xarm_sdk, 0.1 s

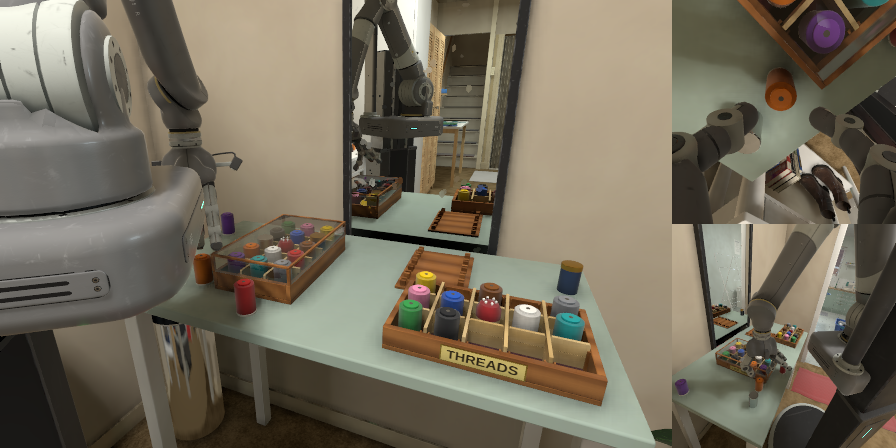R 120 380 112, 0 -4 -100, 11 -99 4, 45, tips 0 -35 176, 30 125 157, 0 33 178, -30 122 159. Base. Camera 222 -392 375, 23 92 -32, 97 -24 -1
arm.set_servo_cartesian([119.5, 380.1, 112.1, 177.5, 0.0, 6.2])
arm.set_gripper_position(250)
arm.move_thumb(0.0, -35.1, 175.7)
arm.move_index(30.3, 124.6, 156.6)
arm.move_middle(0.0, 33.1, 178.4)
arm.move_ring(-30.3, 122.3, 159.1)
base.move(0.0, 0.0, 0.0)

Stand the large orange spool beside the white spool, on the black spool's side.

arm.set_servo_cartesian([119.9, 380.0, 105.7, 177.6, 0.2, 6.3])
arm.set_gripper_position(253)
arm.move_thumb(0.0, -35.5, 175.6)
arm.move_middle(0.0, 33.6, 178.3)
arm.move_ring(-30.3, 125.3, 156.6)
